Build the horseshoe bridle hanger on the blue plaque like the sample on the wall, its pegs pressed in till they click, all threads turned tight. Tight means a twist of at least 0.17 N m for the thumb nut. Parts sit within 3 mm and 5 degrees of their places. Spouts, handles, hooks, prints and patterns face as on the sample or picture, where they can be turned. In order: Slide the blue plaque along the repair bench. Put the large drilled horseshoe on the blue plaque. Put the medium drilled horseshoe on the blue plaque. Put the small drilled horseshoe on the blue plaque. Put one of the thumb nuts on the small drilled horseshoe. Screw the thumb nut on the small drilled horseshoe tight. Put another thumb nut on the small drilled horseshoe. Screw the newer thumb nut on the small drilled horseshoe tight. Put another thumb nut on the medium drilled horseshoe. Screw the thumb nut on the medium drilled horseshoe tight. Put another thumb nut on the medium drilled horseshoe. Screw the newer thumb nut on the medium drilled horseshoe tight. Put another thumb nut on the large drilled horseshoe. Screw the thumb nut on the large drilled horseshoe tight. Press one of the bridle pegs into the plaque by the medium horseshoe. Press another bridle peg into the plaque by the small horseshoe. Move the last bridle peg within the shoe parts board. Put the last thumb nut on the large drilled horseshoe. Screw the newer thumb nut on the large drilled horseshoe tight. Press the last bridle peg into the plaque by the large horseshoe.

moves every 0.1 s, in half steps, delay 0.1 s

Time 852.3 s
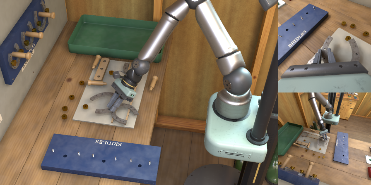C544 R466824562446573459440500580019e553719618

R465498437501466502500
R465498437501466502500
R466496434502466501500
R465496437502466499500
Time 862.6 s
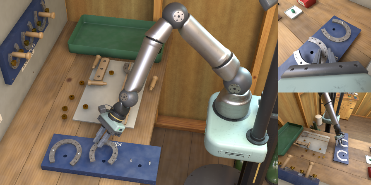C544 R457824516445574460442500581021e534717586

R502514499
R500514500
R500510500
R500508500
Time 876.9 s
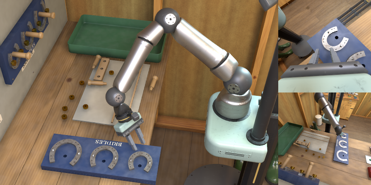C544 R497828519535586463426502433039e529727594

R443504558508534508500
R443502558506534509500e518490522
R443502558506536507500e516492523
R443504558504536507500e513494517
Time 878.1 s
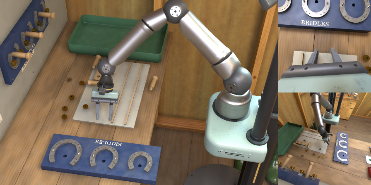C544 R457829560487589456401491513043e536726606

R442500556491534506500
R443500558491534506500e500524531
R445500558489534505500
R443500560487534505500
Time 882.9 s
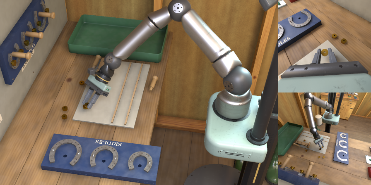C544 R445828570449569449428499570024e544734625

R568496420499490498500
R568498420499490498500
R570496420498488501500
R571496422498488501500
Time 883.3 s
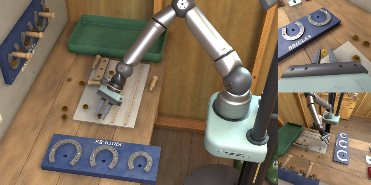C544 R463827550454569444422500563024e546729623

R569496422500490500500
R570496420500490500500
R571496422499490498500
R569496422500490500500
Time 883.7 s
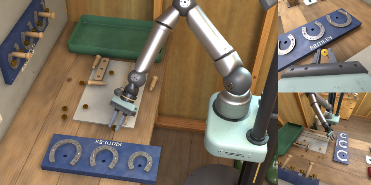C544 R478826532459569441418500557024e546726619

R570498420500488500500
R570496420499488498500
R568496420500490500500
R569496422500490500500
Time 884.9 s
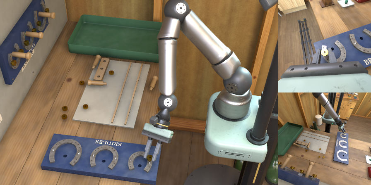C544 R510825497470569435410501543024e537721599

hold
hold
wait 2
R500506500501500502500
R500512500
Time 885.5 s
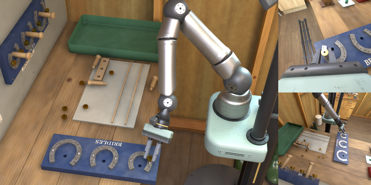C544 R510825497469569435410500543024e536722600

R500512500
R501512502
R500514500
R500514500
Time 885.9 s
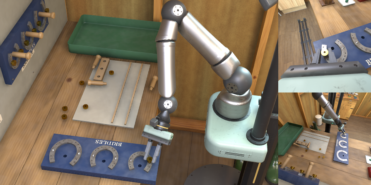C544 R510828497469569435410500543024e533725600

R500510500
hold
hold
R500502500500500500510
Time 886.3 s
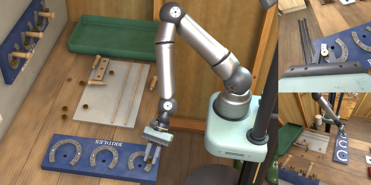C544 R510829497469569435410500543024e533726600

R500502500500500500509
hold
hold
R500502500505500497500
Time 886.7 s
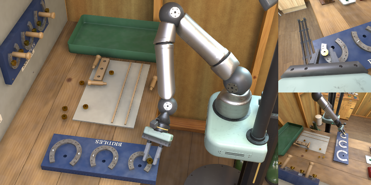C544 R510830497469569435410500543033e532726600

R500502500511500495500
R500502500518500491500
R501502502526500487500
R502502501529500486500
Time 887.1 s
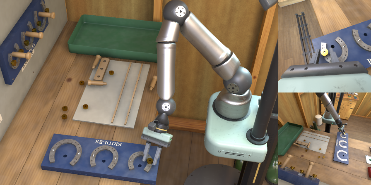C544 R510830498474579445410500543033e538713585

R502500501526500487500
R501500502524500488500
R501500502524500490500
R500498500522500490500e556476399
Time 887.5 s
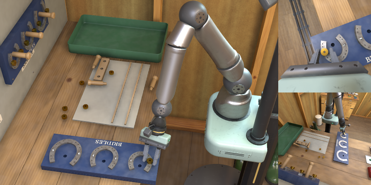C544 R510830497483591462409500542033e552701558

R499498502520502491500
R499502504524500490500
R502502501530500488500
R503502503531500486500
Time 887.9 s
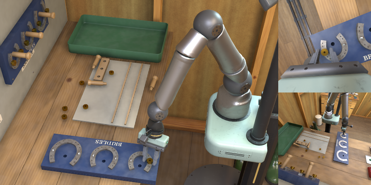C544 R510830498490597478410500543033e561701541

R502504506531500486500
R499504504528500489500
R501502502520498491500
R501500502511468495500
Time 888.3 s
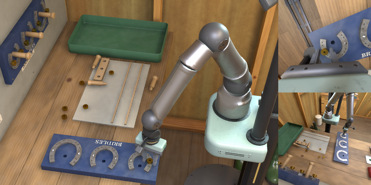C544 R510830499499600498409500542033e562704530

R501500502504426499500
R500500500502402499500
R500500500500398500500
R500502500500398500500
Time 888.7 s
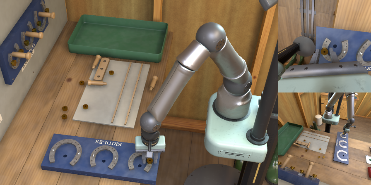C544 R510831499500600500403500477033e559704533

R500500500500398500500
R501500498500398500500
R500500500499396498500
R500500500499396498500
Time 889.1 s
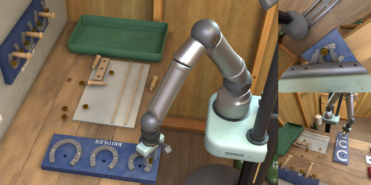C544 R510831499500600500449500414033e555704539

R500500500500398500500
R500500500500398500500
R500500500500398500500e476506533
R500500500500398500500
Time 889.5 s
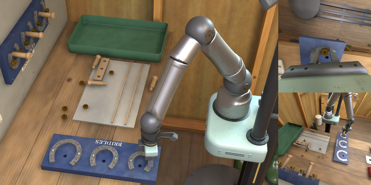C544 R510831499499600500535500406033e550705545

R500500500499398498500
R500500500499396498500
R500500500500398500500
R502500499500398500500
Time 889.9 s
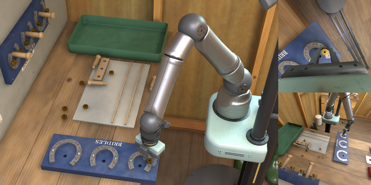C544 R510830499500600500587500451033e546707551

R500502500500398500500
R498500501500398500500
R500500500500396500500
R500500500500398500500
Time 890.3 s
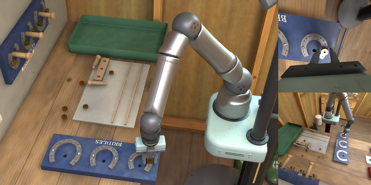C544 R510830499500600500596500528033e541710558

R500502500499398498500
R500500500500398500500
R500500500500398500500
R502500499500396500500e470528537
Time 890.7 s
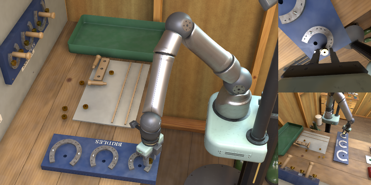C544 R510831499500600500547500588033e535714564

R500500500500396500500
R500500500500398500500
R500500500500398500500
R500502500499398498500
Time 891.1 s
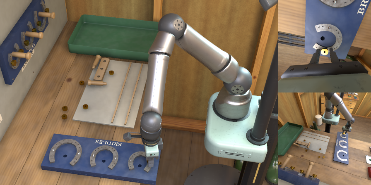C544 R510830499499600500469499595033e529721571

R500502500499398498500e469542533
R500500500500428500500e475538529
R500500500500472500500
hold
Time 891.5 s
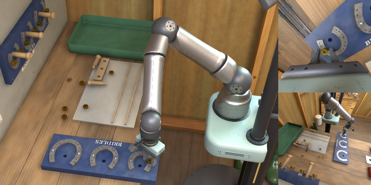C544 R510831499500600500426500567033e524728577

R500500500500500500467
hold
hold
hold
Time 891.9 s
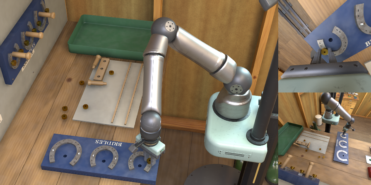C544 R510831499500600500426500567023e524728577

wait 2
R500500500500546500500
R500500500500594500500
R500500500500608500500
R500500500500608500500
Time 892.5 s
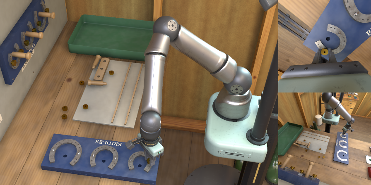C544 R510831499500600500464500593022e528722573

R500500500501608502500e523470471
R498500501502608501500
R498500501502608499500
R500500500500608500500
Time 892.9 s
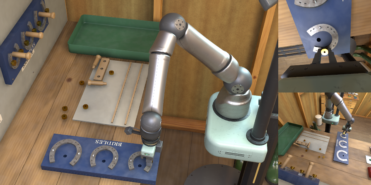C544 R510831499500600500545500589022e533716566

R500500500500608500500
R501500502502608499500
R501500502502608499500
R501500502500608500500
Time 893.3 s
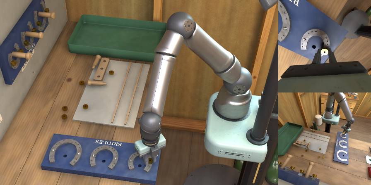C544 R510831499500600500596500527022e540710558

R501500502500608500500
R501500502502608499500
R501500502502608499500
R501500502502608499500
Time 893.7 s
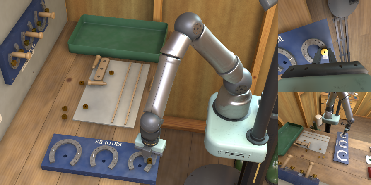C544 R510831499500600500578500438022e546707551

R501500502502608499500
R501500502500608500500
R501500502500608500500e517494477
R501500502502608499500
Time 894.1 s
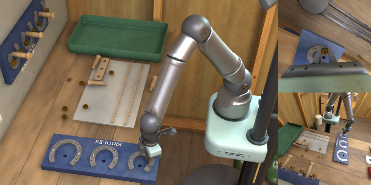C544 R510831499500600500516500401022e550705545

R501500502500608500500
R500500500500608500500
R500500500500608500500
R500500500500608500500
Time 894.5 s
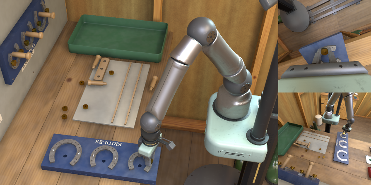C544 R510831499500600500430500429022e555704538

R500500500500608500500
R500500500500606500500
R500500500500606500500
R500500500500608500500
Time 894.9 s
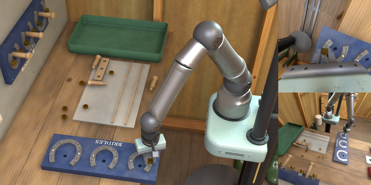C544 R510831499500600500400500494022e560704532

R500500500502608499500e517502477
R500500500502608499500
R500500500500608500500e533508454
R500500500500600500500e545514436
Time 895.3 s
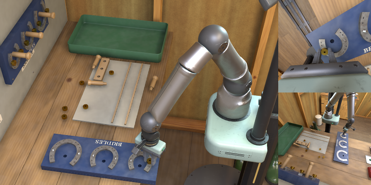C544 R510831499500600500437500577022e565705525

R498500501500560500500
R498500501502520501500
hold
hold
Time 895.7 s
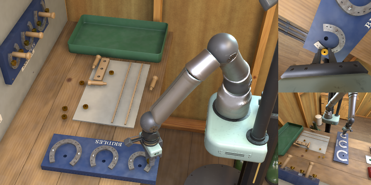C544 R511831499500600500460500592022e569706520

R498500501500498500511
hold
hold
hold
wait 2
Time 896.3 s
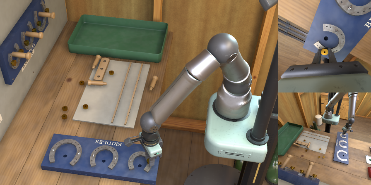C544 R510831499500600500460500592033e569706520

R502500499500492500500e505502495
R502500499500454500500e503500495
R500500500500412500500
R499502502500394500500
